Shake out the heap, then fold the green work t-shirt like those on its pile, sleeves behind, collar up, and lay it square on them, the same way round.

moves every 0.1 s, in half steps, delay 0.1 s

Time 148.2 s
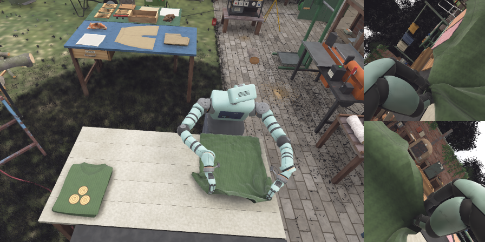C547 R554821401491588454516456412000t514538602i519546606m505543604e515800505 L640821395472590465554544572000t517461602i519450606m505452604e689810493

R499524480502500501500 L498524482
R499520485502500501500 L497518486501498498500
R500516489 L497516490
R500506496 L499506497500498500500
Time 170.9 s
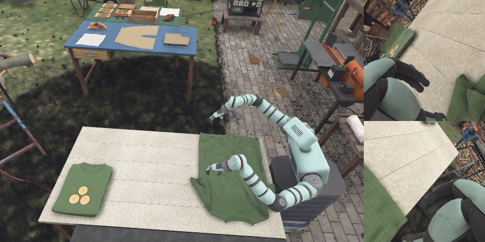C547 R572799525503600501400503494046t513510605i518568605m504569605e651780567 L558797419494600500598506483045t513489604i518432605m504431606e635786372

R452554491499508502500t500505500i500497500 L446552518500492506500m500501500
R454550491499508502500t500502500i500498500 L449550517500492506500t500499500i500501500
R459546491500506504500t500504500i500497500m500498500 L452544514502492507500m500501500
R462542492500506504500t500501500i500499500m500499500 L456538513502494505500
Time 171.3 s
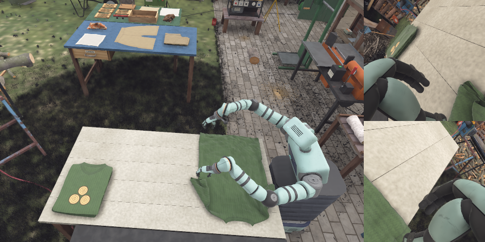C547 R559813522502600500400502500041t513513605i517566605m504567605e645786561 L543811423490599500599510490045t513490604i518432605m504432605e630792380

R468536494t500499500 L462534511500494504500t500495500i500503500m500502500
R472530494499504502500t500499500 L469530510500494504500t500499500i500501500m500501500
R477524493499504502500 L476524508500496504500
R484518496501504503500 L481516506
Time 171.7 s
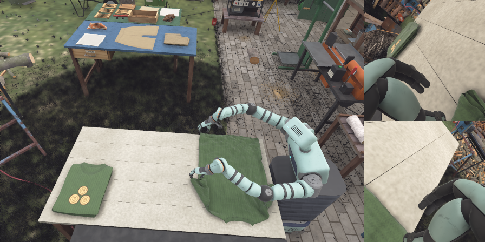C547 R552821521501600500400501504040t513513605i517565605m504566605e641791555 L534819426487599501599513494041t513487605i518434605m504433605e628796389

R493508497 L490508503499498502500
R500500500
hold
hold
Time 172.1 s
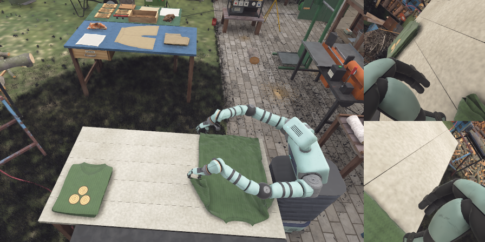C547 R550824521500600500400500505040t513513605i517565605m504566605e639792553 L532821427486599500599514495042t513488604i518433605m504433605e627796393

hold
hold
R503504499 L504504500
R503510499 L504512501501500498500
R502516501 L504520501
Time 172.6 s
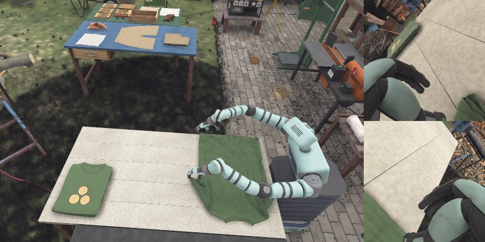C547 R550824521500600500400500505040t513513605i517565605m504566605e639793553 L532822427486599500599514495042t513488604i518433605m504433605e627797393

R502522501 L504526501501500498500
R502528501498500499500 L502530501501500496500
R502530501 L501532503t500499500m500501500
R502530501 L503534503499500497500i500501500
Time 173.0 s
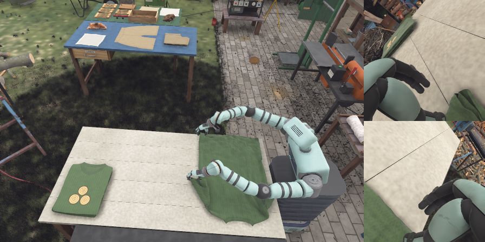C547 R549829521500600500400500505040t513513605i517565605m504566605e639795553 L531827427488599501599512495042t513488604i518433605m504433605e626799394

R501530503 L504536501500500496500
R502526501 L504532501
R502524501 L502528501501500498500
R502520501 L504522501
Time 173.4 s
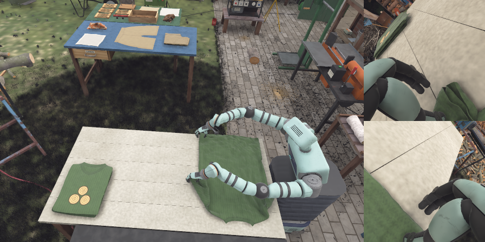C547 R549837521500600500400500505040t513513605i517565605m504566605e639799554 L531836428491600501599509495040t513487604i518434605m504434605e626803397

R502512501 L506516500499500497500
R503504499 L506506500
hold
hold
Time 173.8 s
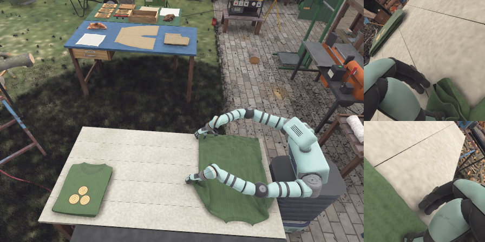C547 R549841522500600500400500505040t513513605i517565605m504566605e639801554 L530841428493600500600507495040t513487604i518434605m504434605e626804399

hold
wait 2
L509498499
hold
L507496498
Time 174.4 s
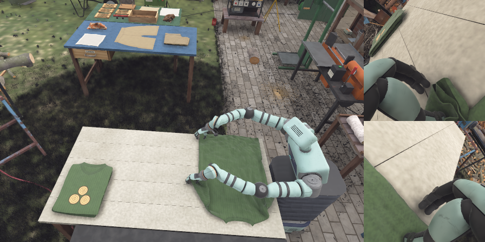C547 R549841522500600500400500505040t513513605i517565605m504566605e639801554 L531841428493600500600507495040t513487604i518434605m504434605e626804398

hold
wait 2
R504498500 L507498498
R504500500 L507500498
hold
